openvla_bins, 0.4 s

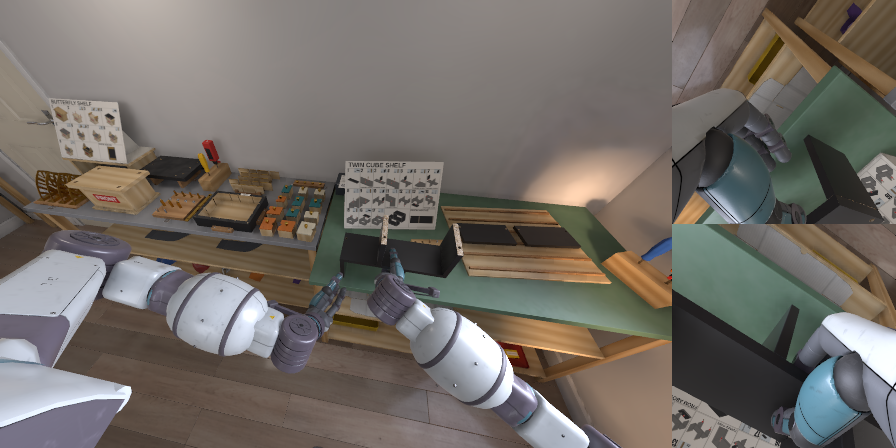R 186 105 739, 19 -68 71, 0 72 69, 9, tips 19 44 152, 26 73 155, 6 74 155. L 5 189 693, 50 -60 62, 0 -71 -70, 51, tips 21 -22 153, 30 -93 155, 6 -93 155. Base. Camera 755, 0 -71 -71

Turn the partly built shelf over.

128 128 128 128 128 128 0 129 128 128 128 126 127 127 129 128 128 128 128 128 128 128 108 128 128 128 128 128 128 128 128 128 128 128 128
